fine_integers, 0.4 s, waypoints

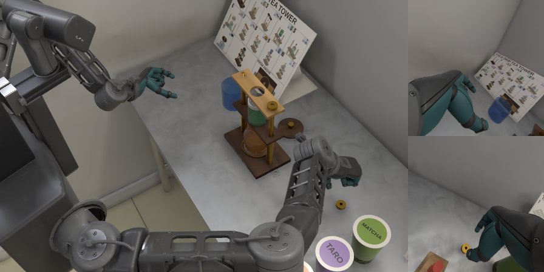R 657 -386 908, 0 0 -100, 87 -49 0, 28, tips 15 17 124, 15 76 125, 6 43 74, -10 40 66. L 536 172 997, 66 -47 -58, -58 -81 0, 47, tips 15 -4 124, 16 -89 126, 6 -44 74, -10 -40 66. Base. Camera -23 -696 2010, 38 50 -78, 73 -68 -8
65656,-38595,90825,-27134,-15800,75,2770,1476,1710,12440,1539,7615,12546,616,4347,7410,-1012,3969,6591,53626,17223,99657,24450,-7802,12631,4702,1501,-422,12437,1551,-8893,12564,646,-4354,7422,-988,-4031,6577,0,0,0

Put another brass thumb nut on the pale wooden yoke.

65868,-40831,85548,-27190,-15713,62,2802,1483,1766,12440,1523,7567,12542,592,4348,7468,-1014,3969,6514,53634,17226,99680,24447,-7803,12635,4689,1500,-430,12438,1549,-8877,12564,647,-4363,7375,-989,-4066,6548,-1,-7,-3
